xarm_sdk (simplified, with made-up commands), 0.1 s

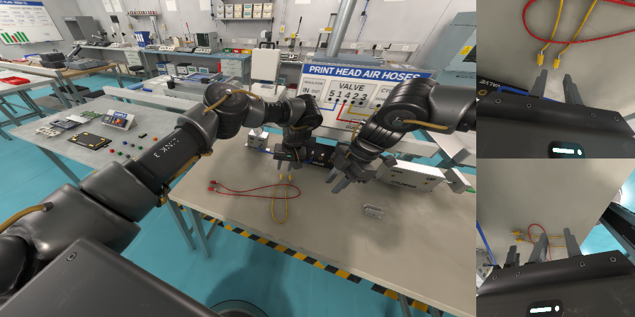R 553 -124 142, -9 18 -98, -89 -46 0, 32. L 654 38 70, 19 4 -98, -20 98 0, 32. Base. Camera 128 33 547, 69 29 -66, 38 -92 0
right.set_servo_cartesian([552.8, -124.2, 141.8, 179.9, 11.4, -62.6])
right.set_gripper_position(248)
left.set_servo_cartesian([654.1, 37.7, 70.2, 180.0, 11.3, -168.7])
left.set_gripper_position(245)
base.move(0.0, 0.0, 0.0)

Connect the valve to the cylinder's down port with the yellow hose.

right.set_servo_cartesian([552.8, -124.8, 141.7, 179.9, 11.5, -62.5])
left.set_servo_cartesian([654.3, 37.6, 64.0, 180.0, 11.4, -168.8])
base.move(-0.1, 0.0, 0.0)
